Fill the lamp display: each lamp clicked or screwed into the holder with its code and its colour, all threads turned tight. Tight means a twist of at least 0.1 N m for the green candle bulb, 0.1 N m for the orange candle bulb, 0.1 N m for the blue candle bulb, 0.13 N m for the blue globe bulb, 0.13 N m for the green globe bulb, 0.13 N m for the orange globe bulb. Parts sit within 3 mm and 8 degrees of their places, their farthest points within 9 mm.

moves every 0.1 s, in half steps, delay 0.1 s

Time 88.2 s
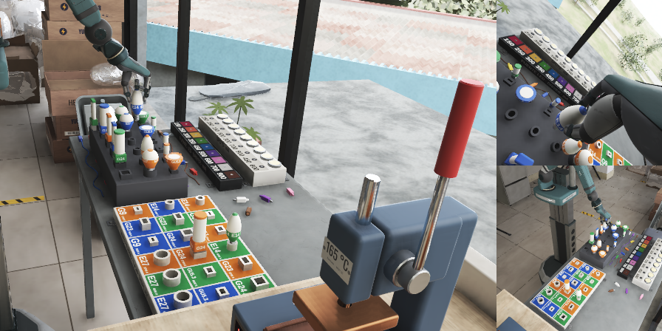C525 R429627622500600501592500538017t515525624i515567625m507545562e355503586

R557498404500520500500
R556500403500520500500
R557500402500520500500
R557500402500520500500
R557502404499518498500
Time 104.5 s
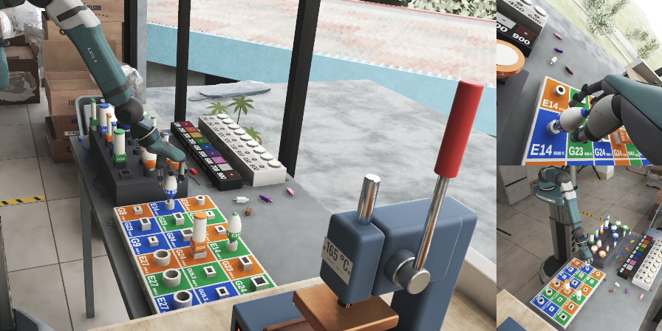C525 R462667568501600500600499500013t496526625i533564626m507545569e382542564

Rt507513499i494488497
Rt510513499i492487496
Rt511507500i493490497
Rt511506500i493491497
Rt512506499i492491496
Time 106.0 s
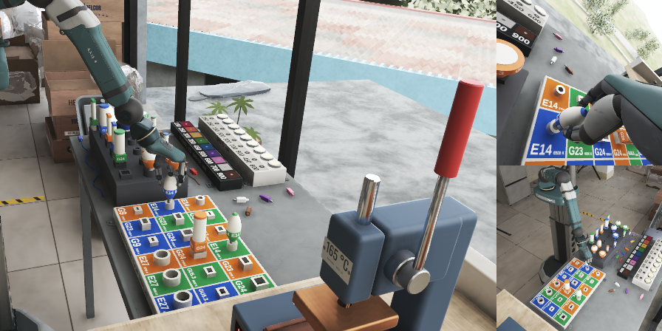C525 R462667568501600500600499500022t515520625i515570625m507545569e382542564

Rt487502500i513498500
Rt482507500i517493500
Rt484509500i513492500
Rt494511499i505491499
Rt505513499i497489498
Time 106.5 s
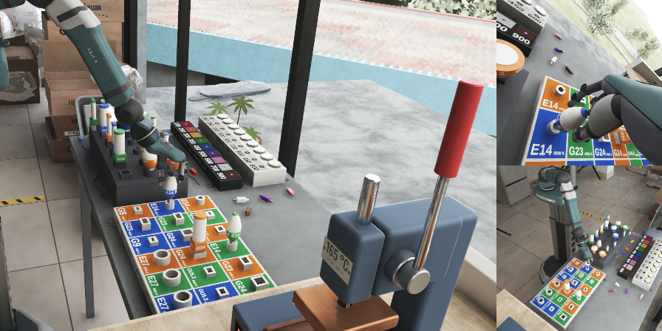C525 R462667568501600500600499500011t495528624i533563625m507545569e382542564

Rt511513499i493487497
Rt511507500
Rt511506500i493490497
Rt511506500i492491497
Rt512507499i492491496
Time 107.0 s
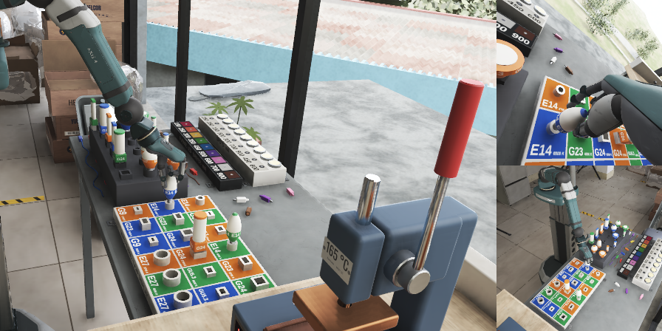C525 R462667568501600500600499500008t500530625i530561626m507545569e382542564

Rt513508498i492491496
Rt514509497i492491495
Rt514511497i492490496
Rt513512497i493489496
Rt511514497
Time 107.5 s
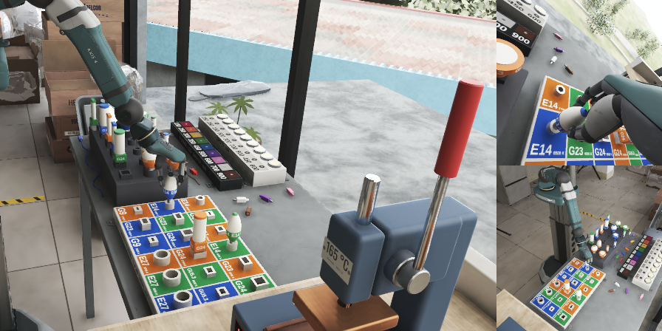C525 R462667567501600500600499500016t511524625i518566625m507545569e382542564

Rt505500499i497501500
Rt503497499i499504500
Rt502496499i499505500
Rt498497500i502503500
Rt490500500i510500500
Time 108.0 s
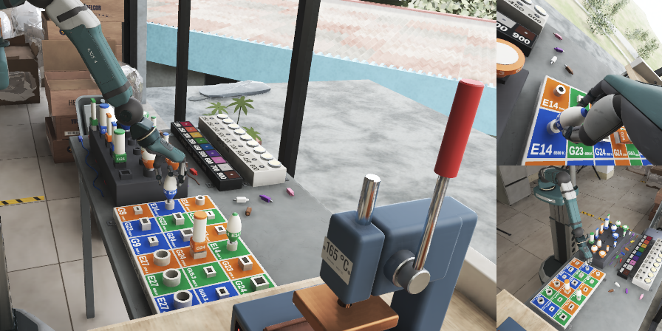C525 R462667568501600500600499500023t515520624i515571625m507545569e382542564

Rt483505500i516495500
Rt483509500i516492500
Rt490510500i508491500
Rt500511500i500490499
Rt509513500i494487497
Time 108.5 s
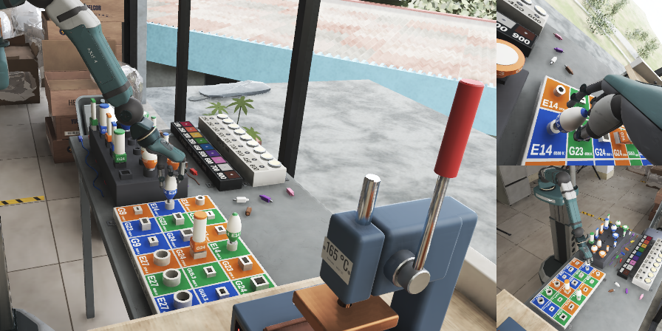C525 R462667568501600500600499500008t496530624i533561625m507545569e382542564

Rt510512499i492487496
Rt511507500i493490497
Ri493491497
Rt512506499i493491496
Rt513507498i492491496
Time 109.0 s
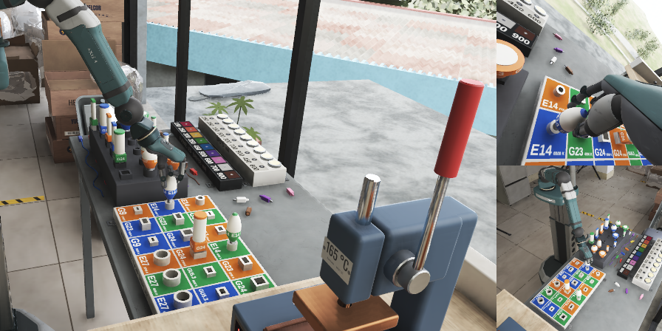C525 R462667568501600500600499500009t501530625i529562626m507545569e382542564

Rt514509497i492491495
Rt514510497i492490496
Rt513512497i493489496
Rt512513496i495488496
hold
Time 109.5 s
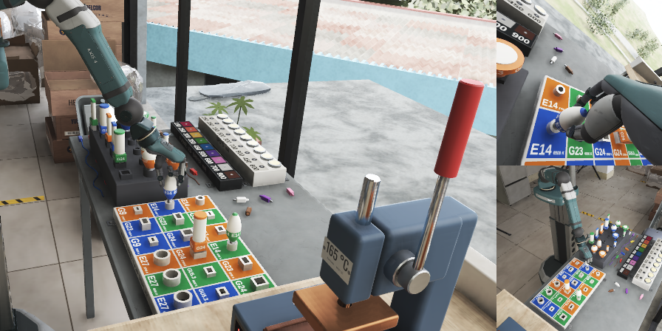C525 R462667567501600500600499500017t513524625i517566625m507545569e382542564

Rt504499499i498502500
Rt502496500i498505500
Rt500496500i500505500
Rt493499500i506502500
R500500500t485503500i514497500
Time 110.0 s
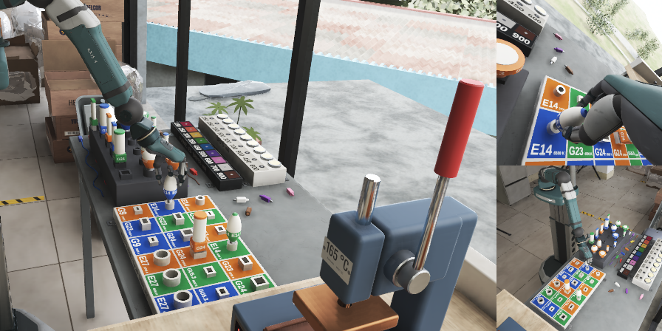C525 R462667568501600500600499500023t514520624i517571625m507545569e382542564

Rt482508500i517492500
Rt487510500i512491500
Rt496510500i503491499
Rt506512500i496489498
Rt510513499i492487497
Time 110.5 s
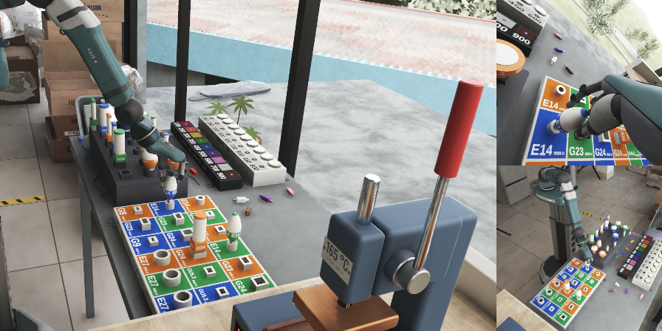C525 R462667568501600500600499500006t497532625i532560625m507545569e382542564

Rt511507500i493490497
Rt511507500i493491497
Rt512507499i493491496
Rt513508498i493491496
Rt513509498i492491496
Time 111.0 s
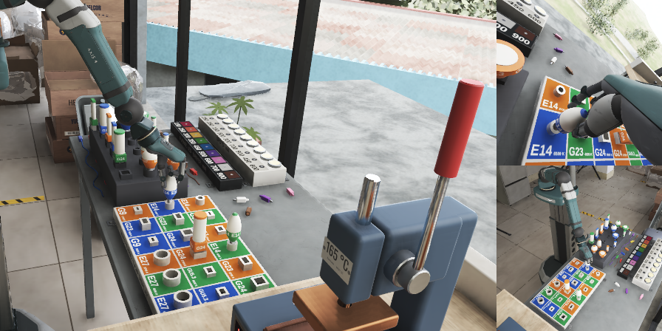C525 R462667568501600500600499500010t502528625i528562625m507545569e382542564

Rt514510497i492491496
Rt514511497i492490496
Rt513513496i494488496
Ri496488496
Rt504500499i497501500
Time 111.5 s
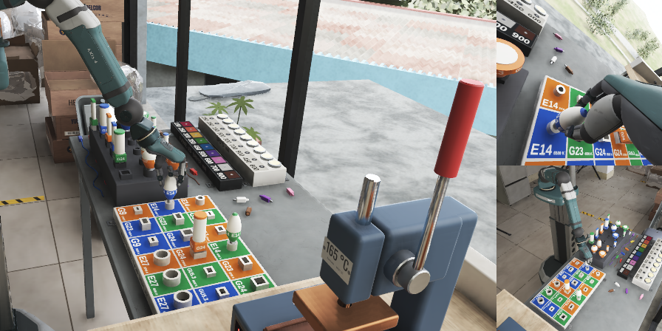C525 R462667567501600500600499500017t514523625i515566625m507545569e382542564

Rt502497499i499505500
Rt501496500i499505500
R500500500t497498500i504503500
Rt488501500i511499500
Rt482507500i517494500
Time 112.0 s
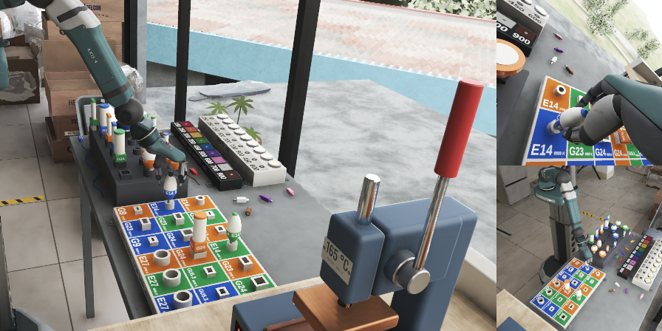C525 R462667568501600500600499500023t511520624i520571625m507545569e382542564

Rt483510500i514492500
Rt492510500i507491500
Rt503511500i499489498
Rt510513500i493487497
Rt512508500
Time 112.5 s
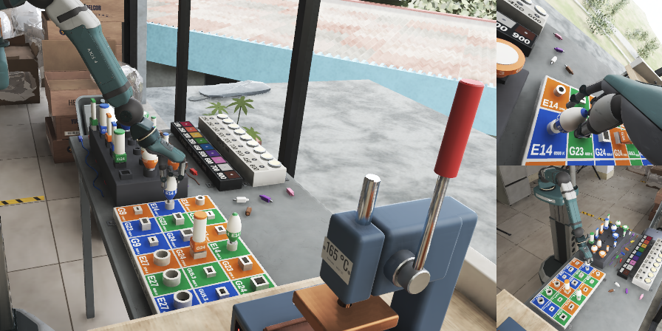C525 R462667568501600500600499500005t498532625i532560625m507545569e382542564

Ri493491497
Rt511506499i493491496
Rt512507499i492491496
Rt513508498i492491496
Rt514509497i492491496
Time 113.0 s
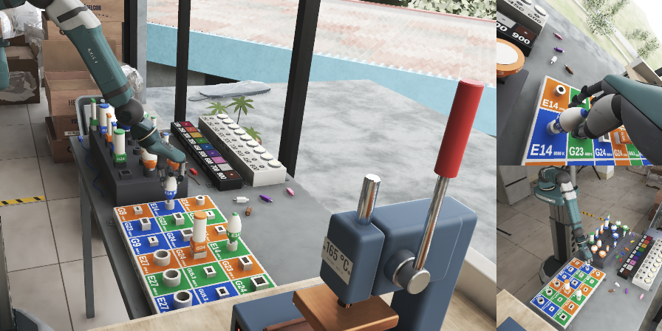C525 R462667568501600500600499500012t503527625i526564625m507545569e382542564

Rt513511497i492490496
Rt513512496i493489496
Rt511514496
Rt505500500i497501500
Rt503498500i499503500
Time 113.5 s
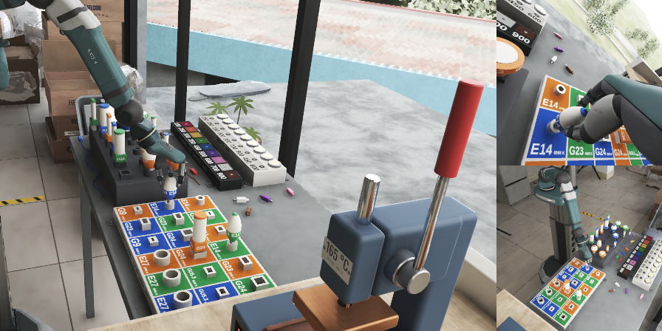C525 R462668567501600500600499500018t514523625i515567625m507545569e382543564

Rt502496500i499505500
Rt499497500i501504500
R500500500t492500500i508501500
Rt484504500i515496500
Rt482509500i517491500
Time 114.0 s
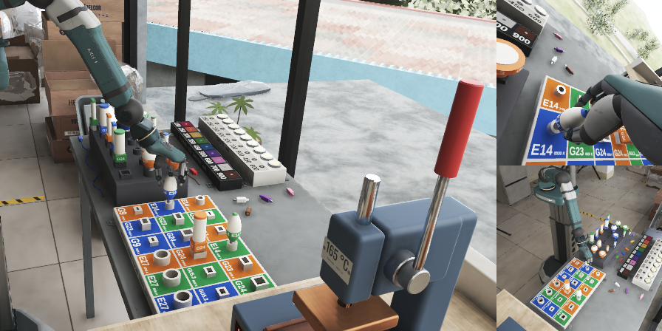C525 R462667568501600500600499500022t507521625i523570625m507545569e382542564

Rt488510499i510491499
Rt498511500i501490499
Rt507512500i494488498
Rt511513499i493487497
Rt511507500i493490497
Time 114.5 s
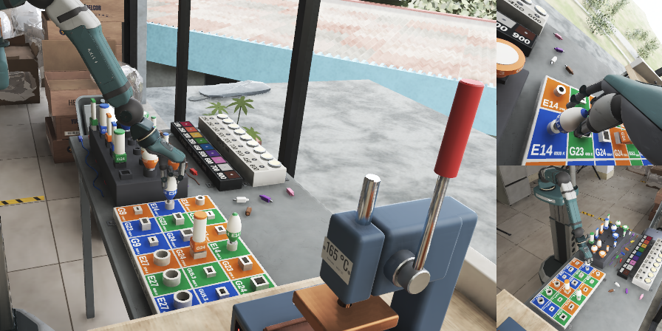C525 R462667568501600500600499500005t498532625i532560625m507545569e382542564

Rt512506499i493491496
Rt512506499i492491496
Rt513508498i492491496
Rt514509498i492491496
Rt514510497i492491496
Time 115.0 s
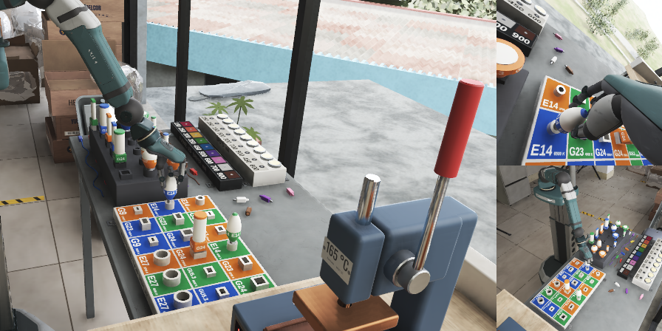C525 R462667568501600500600499500013t504526625i525564625m507545569e382543564

Rt513512497i492489496
Rt512513496
hold
Rt504500499i498502500
Rt502497500i499505500
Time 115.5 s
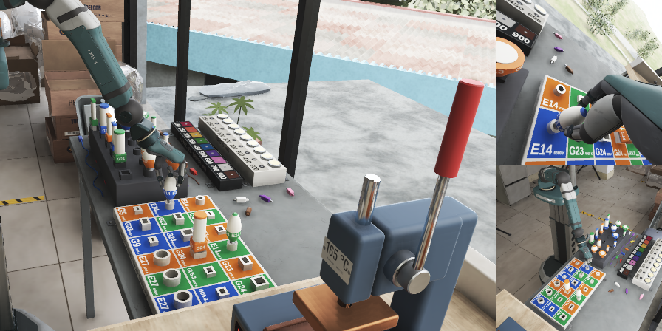C525 R462668567501600500600499500018t515523624i515567625m507545569e382543564

Rt501497500i499505500
Rt495498500i505503500
Rt487502500i513498500
Rt482507500i517493500
Rt485509500i514492500
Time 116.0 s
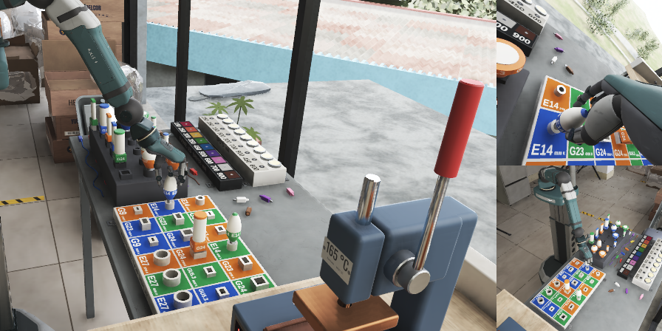C525 R462667568501600500600499500020t503522625i527568625m507545569e382542564

Rt494510499i505491499
Rt505512500i497489498
Rt510513499i492487497
Rt511507500
Rt511507500i494491497
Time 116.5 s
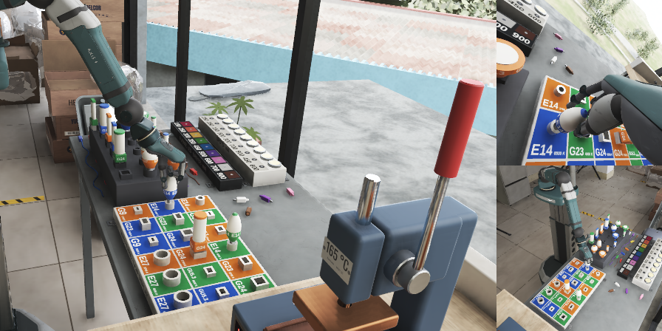C525 R462667568501600500600499500006t499532625i531560625m507545569e382542564

Rt511507499i493491496
Rt512507499i492491496
Rt513508498i492491496
Rt514509497i492491496
Rt514511497i493490496
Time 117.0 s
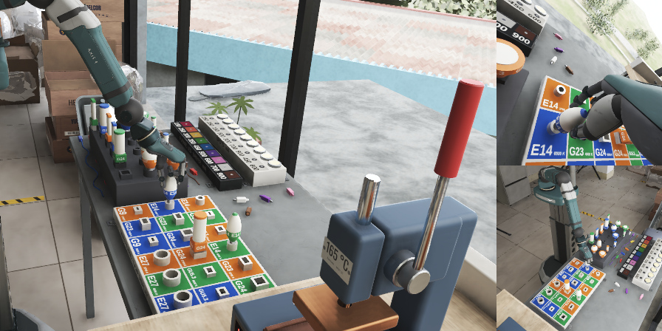C525 R462667568501600500600499500014t506526625i524565625m507545569e382543564

Rt513513496i493489496
Rt511514496
R500500500t505500500i497501500
Rt502497499i499504500
Rt501496500i499505500
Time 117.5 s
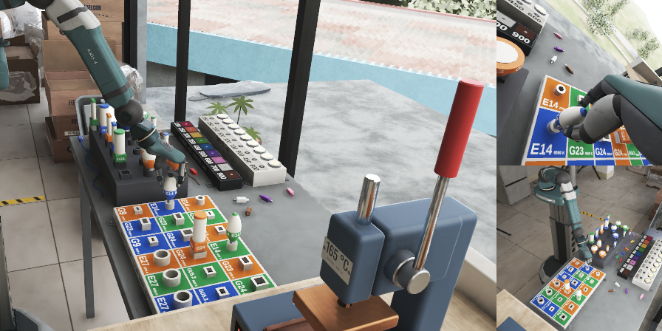C525 R462668567501600500600499500020t515522625i515568625m507545569e382543564

Rt497498500i502503500
R500500500t490500500i510500500
Rt483505500i516495500
Rt483509500i516492500
Rt490510500i508491500
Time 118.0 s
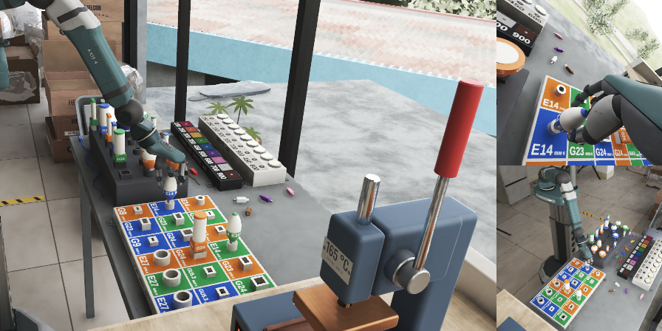C525 R462668568501600500600499500017t499523625i531567625m507545569e382543564

Rt501512500i500490499
Rt509513499i494488497
Rt511513499i493487496
Rt511507500i493490497
Rt511506500
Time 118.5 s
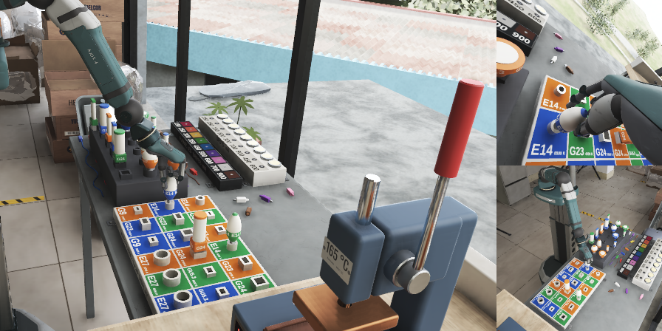C525 R462668568501600500600499500005t499532625i532560625m507545569e382543564

Rt512506499i492491496
Rt513507498i491491496
Rt514509497i491491495
Rt514510497i492490496
Rt513512497i493489496
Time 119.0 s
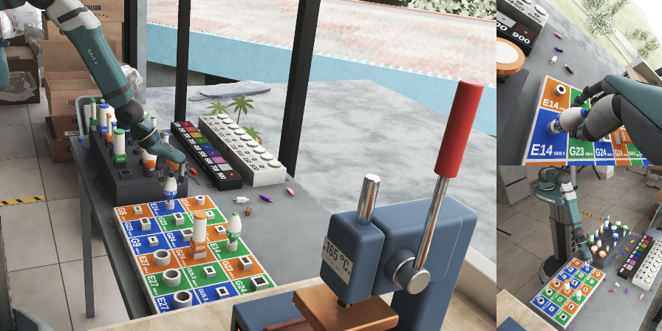C525 R462668568501600500600499500015t507525625i522565625m507545569e382543564

Rt512514496i495488496
hold
Rt504499499i498503500
Rt502496499i499505500
Rt500496500i500505500
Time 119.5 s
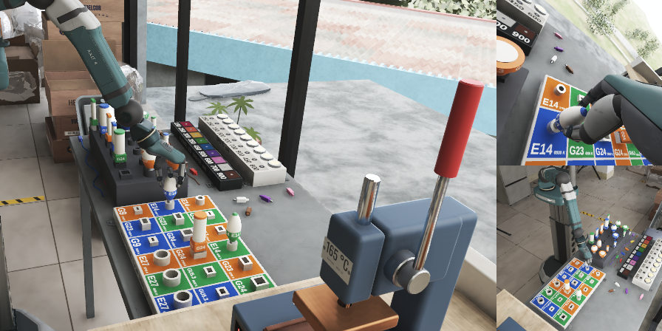C525 R462668568501600500600499500020t515521624i515569625m507545569e382543564

Rt493499500i506502500
Rt485503500i514497500
Rt482508500i517492500
Rt487510500i512491500
Rt497511500i504491499
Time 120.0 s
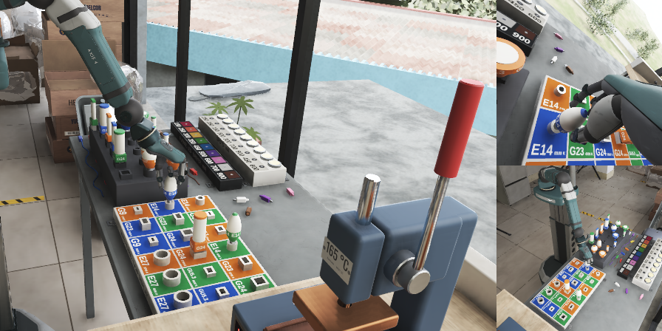C525 R462668568501600500600499500014t496526625i532564625m507545569e382543564

Rt506512500i496489498
Rt510513499i492487497
Rt511507500i493490497
Rt511506500i493491497
Rt512507499i493491496
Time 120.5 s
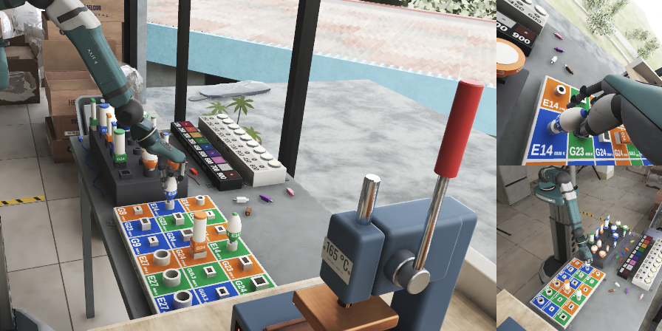C525 R462668568501600500600499500007t500531625i530560625m507545569e382543564

Rt512508498i492492496
Rt513509498i492491496
Rt514510497i492490496
Rt514511497i493489496
Rt513513496i494488496
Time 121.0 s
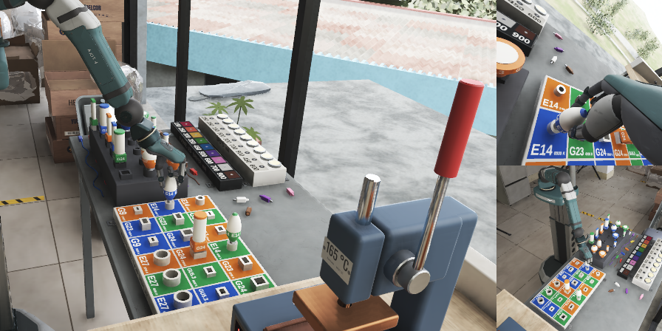C525 R462668568501600500600499500016t509524625i520566625m507545569e382543564

R498500501i497488496
Rt504500500i497502500
Rt502497500i499505500
Rt501496500i499505500
R500500500t497498500i504503500
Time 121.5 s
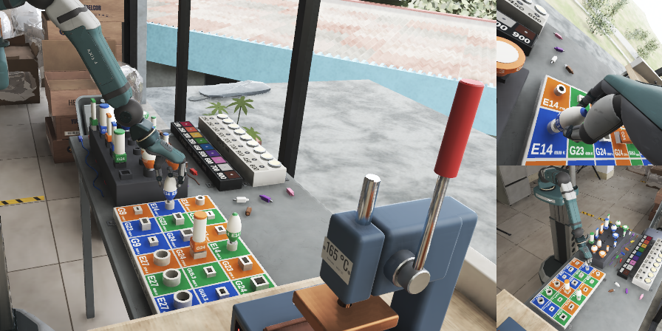C525 R462668568501600500600499500022t515521625i514570625m507545569e382543564

Rt488501500i511499500
Rt482506500i517494500
Rt483509499i514492500
R500500500t493510499i507491499
Rt503512499i499489498
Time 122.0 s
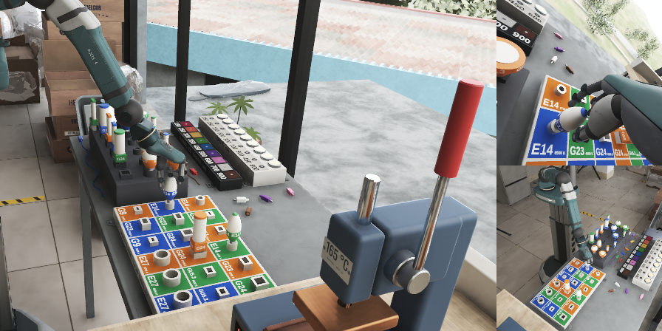C525 R462668568501600500600499500011t496528624i533563625m507545569e382543564

Rt509513500i493487497
Rt512508500
Ri493491497
Rt511506499
Rt511507499i492491496
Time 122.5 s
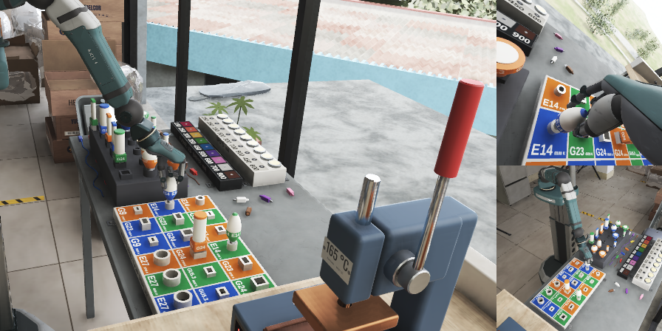C525 R462668568501600500600499500008t500530625i530561625m507545569e383543564

Rt513508498i492491496
Rt513509498i491491496
Rt514511497i492490496
Rt513512497i493489496
Rt512514496i496488496
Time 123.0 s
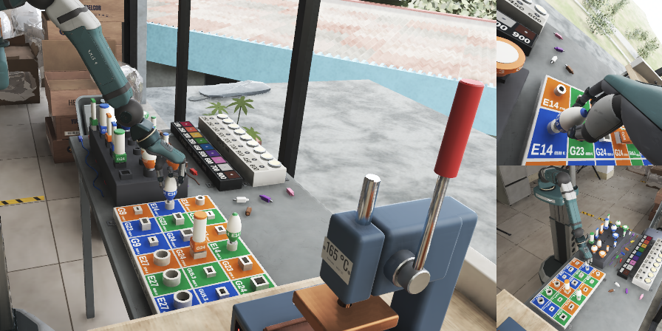C525 R462668568501600500600499500016t511524625i518566625m507545569e383543564

Rt506500500i497501500
Rt503498499i498503500
Rt502496499i499505500
Rt499497500i501503500
Rt491499500i508501500
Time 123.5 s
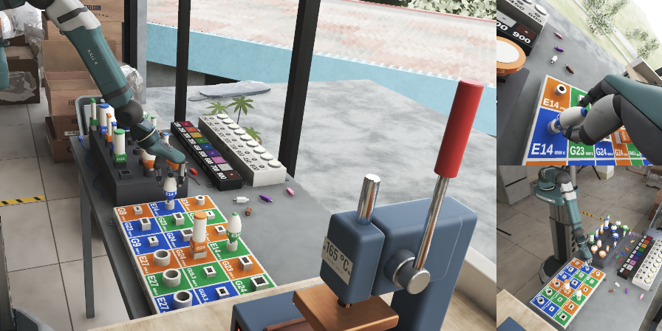C525 R462668568501600500600499500023t516520624i515571625m507545569e383543564

Rt483504500i515496500
Rt482509500i517492500
Rt488510500i510491500
Rt499511500i501490499
Rt508513499i494488497
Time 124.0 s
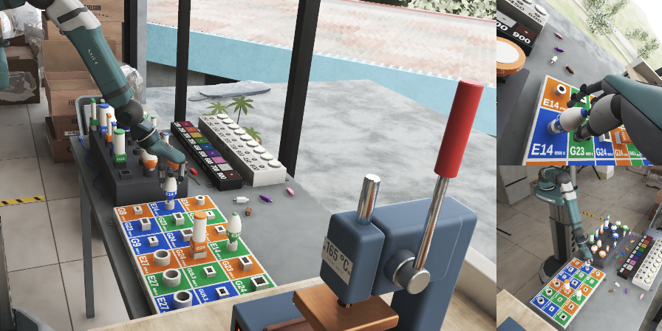C525 R462668568501600500600499500009t496529625i533561625m507545569e383543564

Rt511513499i493487496
Rt511507500i493490497
Rt511506500
Rt512506499i492491496
Rt513507498i492491496
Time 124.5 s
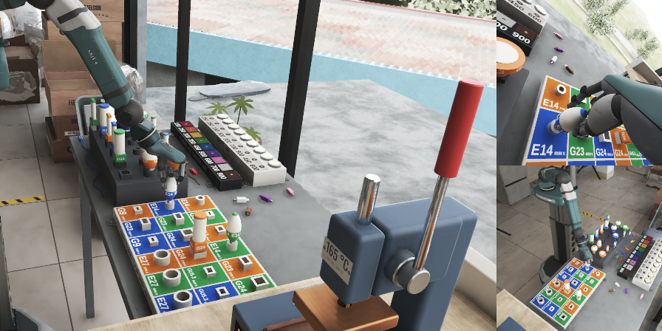C525 R462668568501600500600499500009t501530625i529562626m507545569e383543564

Rt514509497i492491495
Rt514510497i492490496
Rt513512497i493489496
Rt512513496i495488496
hold
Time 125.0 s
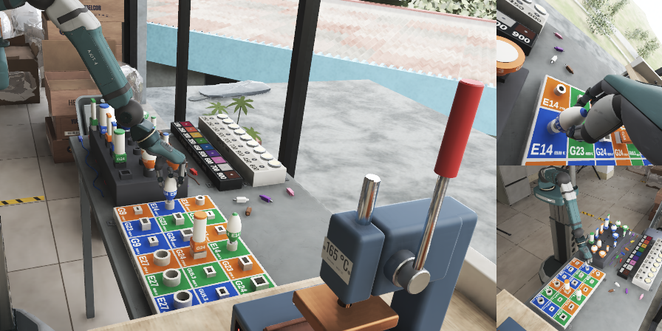C525 R462668567501600500600499500017t512524625i517566625m507545569e383543564

Rt504499499i498502500
Rt503496500i499505500
Rt501496500i499505500
R500500500t495498500i505503500
Rt486502500i512498500
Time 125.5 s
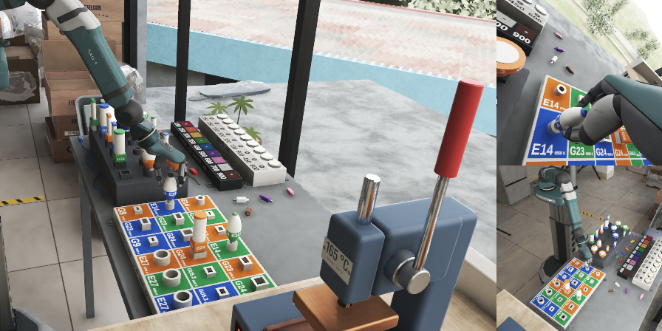C525 R462668568501600500600499500023t514520624i516571625m507545569e383543564

Rt482507500i517493500
Rt484510500i513492500
Rt494510500i505491499
Rt504512500i497489498
Rt511513500i493487497
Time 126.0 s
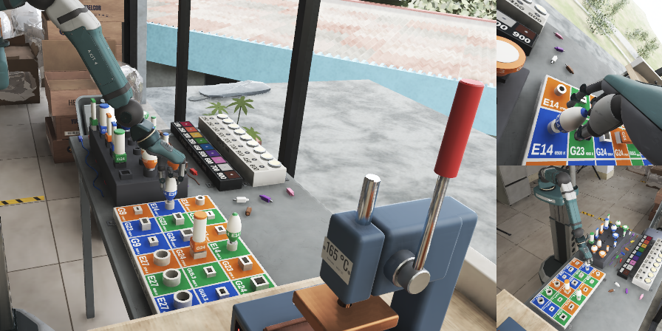C525 R462668568501600500600499500006t497531625i532561625m507545569e383543564

Rt512508500
Ri493491497
Rt512506499
R498500501t512507498i492491496
Rt513508498i492491496
